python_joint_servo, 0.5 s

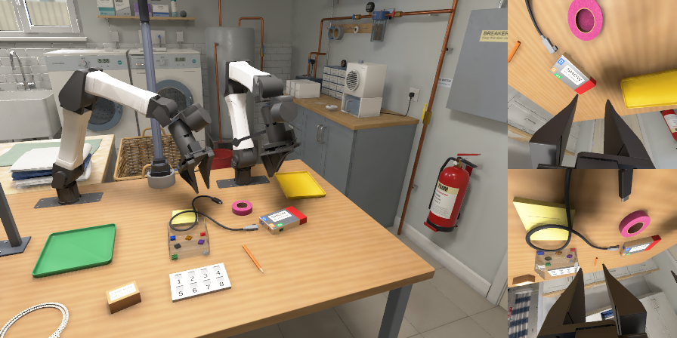R joints 69 22 89 35 114 40, 272 128 103, 57 33 -75, -40 91 10, 34. L joints -13 -21 118 65 99 40, 274 347 134, 25 22 -94, -80 60 -8, 47. Camera 1089 74 523, -88 23 -41, 25 97 1
right.servo_j([1.204, 0.378, 1.549, 0.615, 1.994, 0.695])
right.gripper.move(0.034)
left.servo_j([-0.220, -0.361, 2.061, 1.137, 1.728, 0.696])
left.gripper.move(0.047)

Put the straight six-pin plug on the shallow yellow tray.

right.servo_j([0.940, 0.297, 1.577, 0.609, 1.977, 0.680])
left.servo_j([0.486, -0.573, 2.231, 1.237, 1.951, 1.151])
